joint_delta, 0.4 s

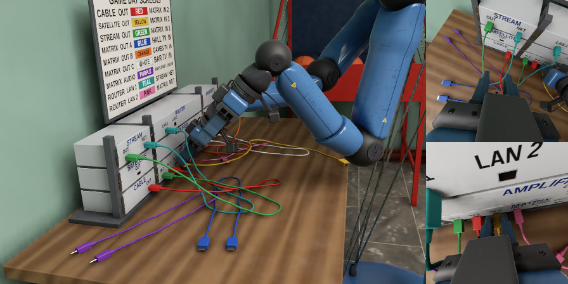R joints -48 45 47 -32 -66 55, 623 233 42, 65 0 -76, 0 -100 0, 19. L joints 35 8 134 17 -101 -16, 482 423 176, 67 12 -73, 18 -98 0, 32. Torso joints 604. Base. Camera 168 1279 446, 31 -90 -30, -95 -31 -6

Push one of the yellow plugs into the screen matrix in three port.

R509523452492530511481 L498502495498502500500
